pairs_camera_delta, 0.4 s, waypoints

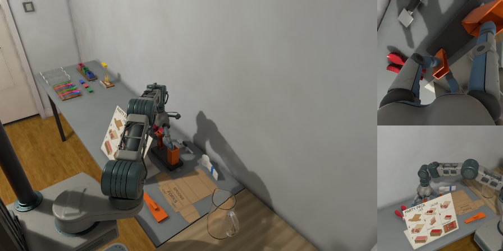R -152 54 1421, -4 80 60, -79 34 -50, 12, tips 0 -15 157, 109 0 150, 0 17 157, -98 0 156. Base. Camera 1012, 4 -80 -60

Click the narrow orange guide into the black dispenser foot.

position x=+2 y=+7 z=+5 rotation rx=-0.2 ry=-1.4 rz=+1.1 grip=-12 thumb thumb_x=+0 thumb_y=+11 thumb_z=-6 index index_x=+0 index_y=+0 index_z=+0 middle middle_x=+0 middle_y=-18 middle_z=-9 ring ring_x=+0 ring_y=+0 ring_z=+0
